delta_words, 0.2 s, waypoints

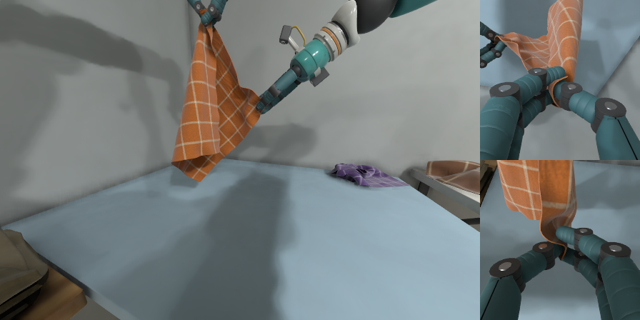R 51 -27 384, -72 65 23, 25 -6 97, 0, tips 0 -3 145, 12 4 147, -12 4 147. L -69 -190 379, -4 98 21, -99 -7 12, 0, tips 0 -3 143, 12 -3 146, -12 -4 147. Base. Head -5 15. Camera 187, 0 26 97, 100 0 0

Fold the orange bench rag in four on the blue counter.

R right 11 up 6 away 2 tipaway 1 ccw 4 tipright 5t500528481i500477487m500476486 L left 2 down 7 cw 9 tipleft 2t500477483i500522487m500522487 B500500500 E498501
